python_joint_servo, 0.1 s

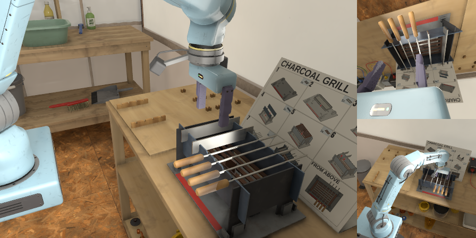R joints 41 25 9 90 -26 77 -53, 484 -288 266, 0 1 -100, 0 100 1, 72. Torso joints 425. Base. Camera 209 -739 510, 39 79 -47, 90 -44 1
arm.servo_j([0.709, 0.433, 0.156, 1.575, -0.448, 1.352, -0.917])
arm.gripper.move(0.072)
torso.move(0.425)
base.move(0.000, 0.000, 0.000)

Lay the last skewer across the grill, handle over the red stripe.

finish()
